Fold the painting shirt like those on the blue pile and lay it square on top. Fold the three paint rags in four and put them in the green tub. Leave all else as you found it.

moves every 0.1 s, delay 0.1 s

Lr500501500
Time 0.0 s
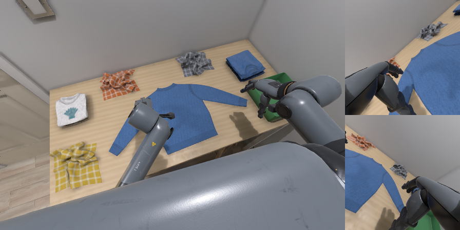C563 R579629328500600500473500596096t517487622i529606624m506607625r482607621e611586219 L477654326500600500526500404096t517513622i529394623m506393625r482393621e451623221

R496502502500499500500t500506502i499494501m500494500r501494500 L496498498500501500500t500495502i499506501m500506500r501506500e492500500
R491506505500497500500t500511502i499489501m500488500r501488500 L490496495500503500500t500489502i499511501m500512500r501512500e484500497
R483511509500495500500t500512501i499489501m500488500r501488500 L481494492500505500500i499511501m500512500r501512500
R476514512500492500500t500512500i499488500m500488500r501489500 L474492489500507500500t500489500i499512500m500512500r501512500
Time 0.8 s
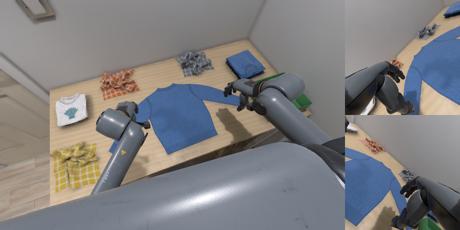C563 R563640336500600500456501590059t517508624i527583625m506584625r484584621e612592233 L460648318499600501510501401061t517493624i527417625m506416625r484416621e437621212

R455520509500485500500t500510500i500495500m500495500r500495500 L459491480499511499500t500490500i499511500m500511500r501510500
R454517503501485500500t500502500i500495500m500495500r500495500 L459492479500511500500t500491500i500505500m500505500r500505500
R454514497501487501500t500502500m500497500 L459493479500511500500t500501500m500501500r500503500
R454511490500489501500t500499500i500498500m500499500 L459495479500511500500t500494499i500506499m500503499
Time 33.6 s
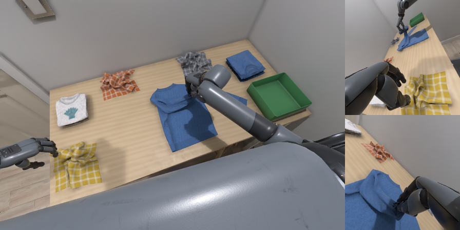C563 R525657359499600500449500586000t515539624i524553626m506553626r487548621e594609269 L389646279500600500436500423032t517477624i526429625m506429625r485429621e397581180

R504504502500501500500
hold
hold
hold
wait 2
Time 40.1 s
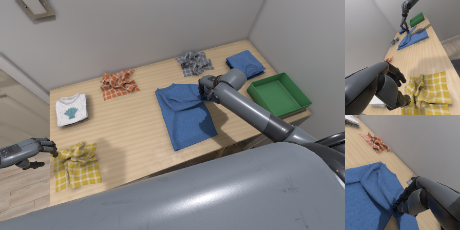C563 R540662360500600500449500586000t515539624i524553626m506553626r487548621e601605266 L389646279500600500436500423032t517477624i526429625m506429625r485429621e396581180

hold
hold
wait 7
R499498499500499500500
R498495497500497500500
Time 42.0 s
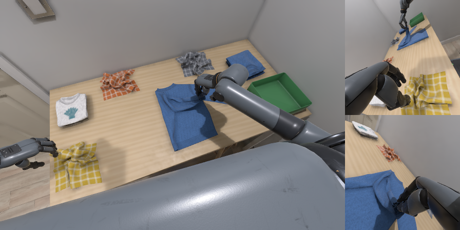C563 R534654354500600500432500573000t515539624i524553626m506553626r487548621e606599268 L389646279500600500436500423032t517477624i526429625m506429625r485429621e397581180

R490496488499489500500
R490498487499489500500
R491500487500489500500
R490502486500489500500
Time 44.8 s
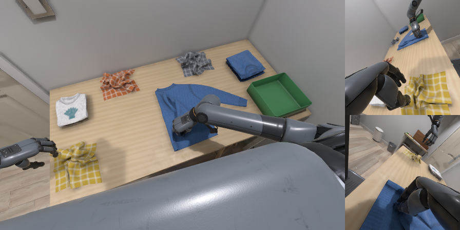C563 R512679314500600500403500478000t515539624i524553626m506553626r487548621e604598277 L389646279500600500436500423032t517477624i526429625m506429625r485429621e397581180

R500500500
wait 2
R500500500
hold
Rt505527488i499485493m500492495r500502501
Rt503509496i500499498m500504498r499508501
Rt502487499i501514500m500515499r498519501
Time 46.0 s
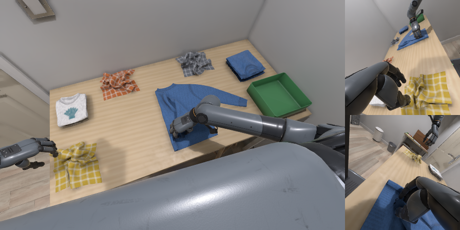C563 R512679314500600500402500478037t517520624i526575624m506573624r485570621e604598277 L389646279500600500436500423032t517477624i526429625m506429625r485429621e397581180

hold
Rt500501500
hold
hold
hold
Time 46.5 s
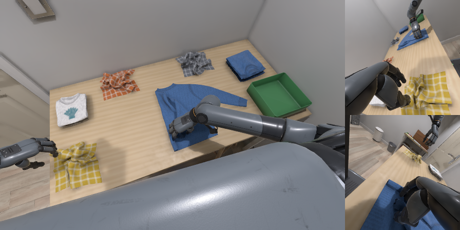C563 R512679314500600500402500478040t517519623i526575625m506575624r485575621e604598277 L389646279500600500436500423032t517477624i526429625m506429625r485429621e397581180

hold
Re502492510
R500500501e504485519
Re503482522
R501499501e502482521 Lt500501500i500499500m500499500r500499500
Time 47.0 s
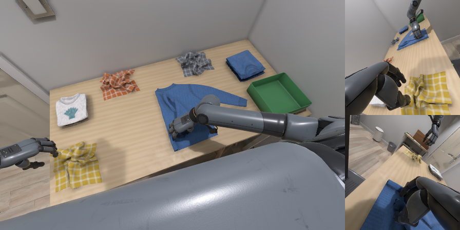C563 R512679314500600500403500478040t517519623i526575625m506575624r485575621e605593284 L389646279500600500436500423032t517477624i526429625m506429625r485429621e397581180

R502494500e503484515 Lt500502500i500498500m500498500r500498500
R501487500
R500479500 L502499501500499500500
R501472501 L505498502500498500500
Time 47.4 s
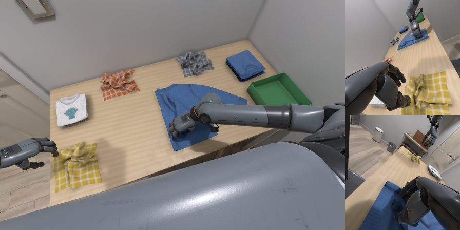C563 R513674314500600500403500478040t517519623i526575625m506575624r485575621e607587287 L389646279500600500436500423035t517479624i526427625m506427625r485427621e397581180

R503469501500504500500 L509497505500497500500
R505469501500509500500 L513497507500496500500
R509471502500513500500 L516496508500494500500
R514472503500515500500 L519495508501493500500
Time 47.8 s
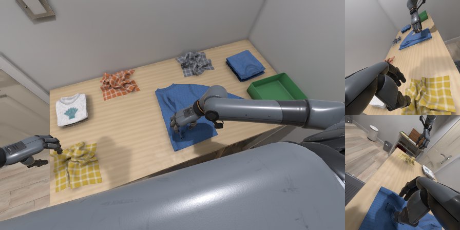C563 R515661315500600500401500489040t517519623i526575625m506575624r485575621e613579285 L394645282500600500441500419035t517479624i526427625m506427625r485427621e397581179

R518474503500517500500 L520495509501493500500
R520476504500517500500 L520496510500494500500
R522477505500517500500 L519495511500494500500
R523479505500518500500 L519495510500493500500
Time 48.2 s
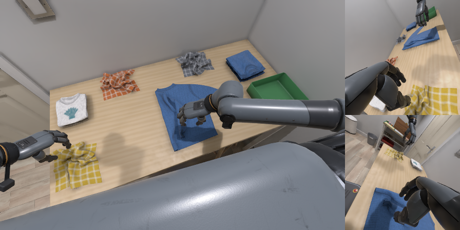C563 R522651317500600500401500511040t517519623i526575625m506575624r485575621e619571280 L401643286500600500449500414035t517479624i526427625m506427625r485427621e398582179

R523480504500518500500 L520496510500493500500
R522481504500517500500 L520495510500493500500
R521482504501516500500e504452498 L519495510501493500500
R520483504501516499500e497438510 L518496509501494500500
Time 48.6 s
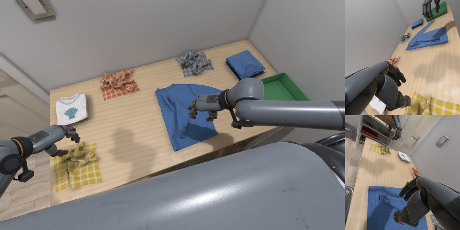C563 R533642319500600500408500539040t517519623i526575625m506575624r485575621e624552273 L411641291500600500459500409035t517479624i526427625m506427625r485427621e400587181

R520484503500515500500e493440508 L517496509500495500500
R518486501500514500500 L515497509500495500500
R517488499500513500500 L514496508500495500500
R517488498499513500500 L515496507500495500500
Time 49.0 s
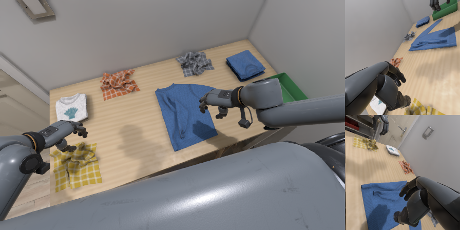C563 R540635319501600501419500558040t517519623i526575625m506575624r485575621e621530275 L418639294500600500467500406035t517479624i526427625m506427625r485427621e402592183

R519488498499513500500 L516496507500495500500
R521488499500514500500 L517496509500494500500
R522488498500516501500 L518496509500494500500
R522488498500516501500 L518496509500494500500
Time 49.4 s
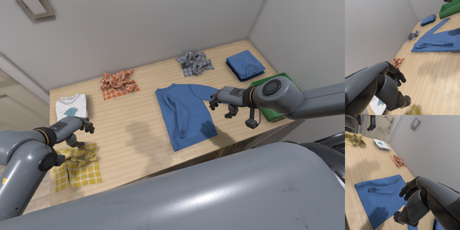C563 R549630318501600501432500574040t517519623i526575625m506575624r485575621e616516271 L425638298500600500475500403035t517479624i526427625m506427625r485427621e405597186

R520489498500515501500 L517496508500494500500
R517491498500513500500e489480490 L514496507501495500500
R513493499500509500500e488481497 L511497506501496500500
R508496499499505500500e491487500 L507499504
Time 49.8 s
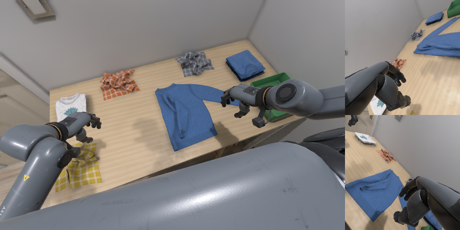C563 R555626318500600501447499585040t517519623i526575625m506575624r485575621e612508267 L431636301500600501483501402035t517479624i526427625m506427625r485427621e407602191

R504499500499503500500 L503500502
hold
hold
hold
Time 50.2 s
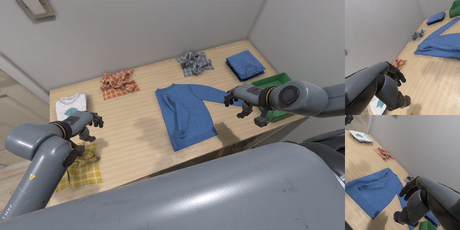C563 R557626318500600500449500586040t517519623i526575625m506575624r485575621e611507267 L432636301500600501483501401035t517479624i526427625m506427625r485427621e408603191

B498500500
B490500500
B478500500
B465500500
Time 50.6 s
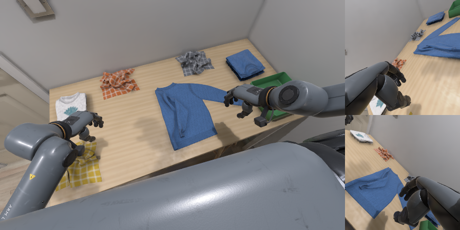C564 R557626317500600499449501586040t517519623i526575625m506575624r485575621e611506266 L432637301500600500483500401035t517479624i526427625m506427625r485427621e408603190

B453500500
B444500500
B439500500
R500499499 B437500500
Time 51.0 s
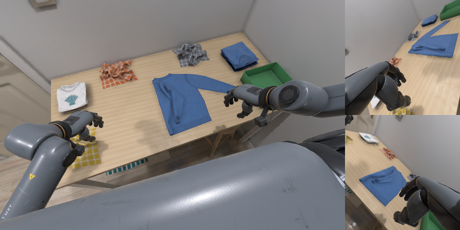C563 R557626318500600500449500586040t517519623i526575625m506575624r485575621e610507270 L432636301500600501483501401035t517479624i526427625m506427625r485427621e407603194

B438500500
B442500500
B449500499
B458500499
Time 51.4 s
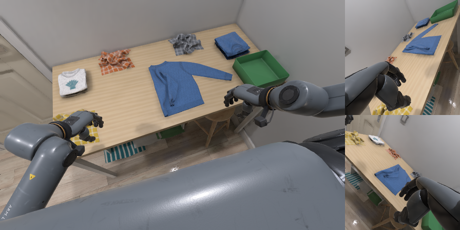C563 R557626318500600500449500586040t517519623i526575625m506575624r485575621e610506270 L432636302500600501483501401035t517479624i526427625m506427625r485427621e407603194

B469500500
B483500500
hold
hold
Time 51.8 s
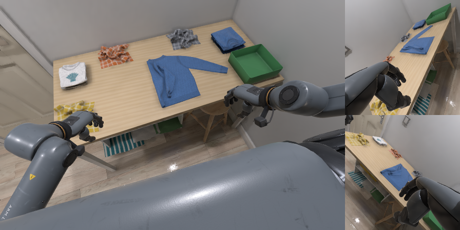C563 R556626318500600500449500586040t517519623i526575625m506575624r485575621e611507268 L431636302500600501483501401035t517479624i526427625m506427625r485427621e408603192

hold
hold
hold
hold
